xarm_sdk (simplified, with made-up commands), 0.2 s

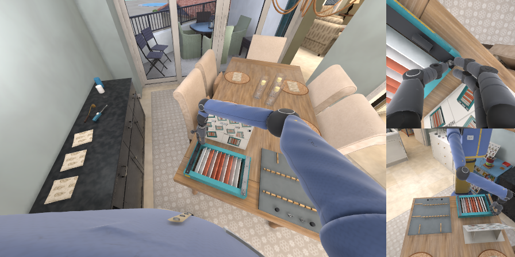R 741 189 89, -1 0 -100, 82 57 -1, 10, tips 0 -16 176, 15 16 177, -15 16 177. Base. Camera 132 25 974, 61 23 -76, 35 -94 0
arm.set_servo_cartesian([740.6, 189.0, 88.6, -179.6, -0.1, 124.7])
arm.set_gripper_position(56)
arm.move_thumb(0.0, -16.5, 175.7)
arm.move_index(15.2, 16.4, 177.4)
arm.move_middle(-15.2, 15.8, 177.2)
base.move(0.0, 0.0, 0.0)

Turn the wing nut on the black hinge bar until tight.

arm.set_servo_cartesian([738.5, 188.2, 88.9, -179.6, -0.1, 106.7])
arm.set_gripper_position(61)
arm.move_thumb(0.0, -17.3, 175.7)
arm.move_index(15.2, 16.4, 178.4)
arm.move_middle(-15.2, 16.8, 178.2)
